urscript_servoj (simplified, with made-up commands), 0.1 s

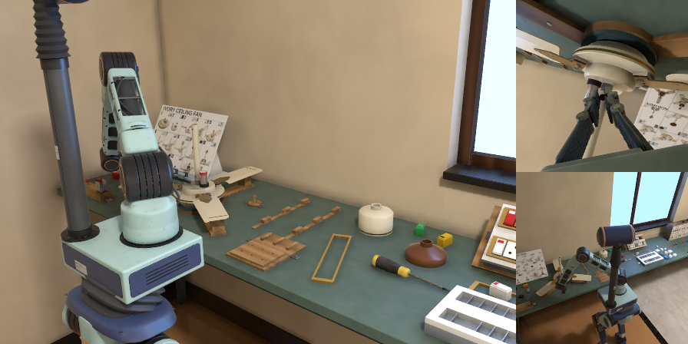R joints -64 48 5 104 -85 68 -64, 453 377 117, 87 -25 -43, 0 87 -50, 12. Torso joints 323. Base. Camera -609 -947 689, 70 65 -31, 67 -74 -3
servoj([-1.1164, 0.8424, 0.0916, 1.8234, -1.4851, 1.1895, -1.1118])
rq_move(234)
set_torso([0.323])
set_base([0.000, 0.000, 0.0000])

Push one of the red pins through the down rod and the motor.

servoj([-1.1099, 0.8439, 0.0873, 1.8195, -1.4927, 1.1820, -1.1152])
rq_move(242)
